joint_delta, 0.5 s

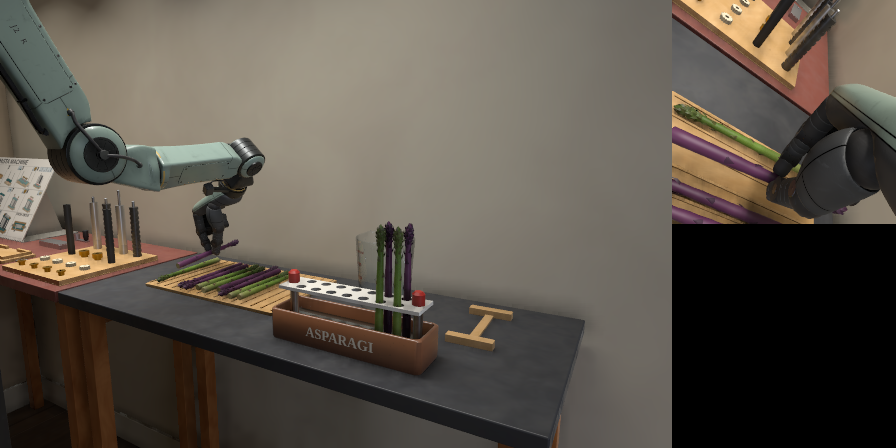R joints 42 21 72 -140 89 90, 555 -251 75, 8 -1 -100, 68 73 5, 0, tips 19 47 149, 22 71 150, 8 53 78, -14 50 69. Torso joints 771. Base. Camera -639 -500 354, 98 -5 -18, -5 -100 0

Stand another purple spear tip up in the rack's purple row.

R634459607549508390500t501507498i501494498m500500500r500500500 B500500500
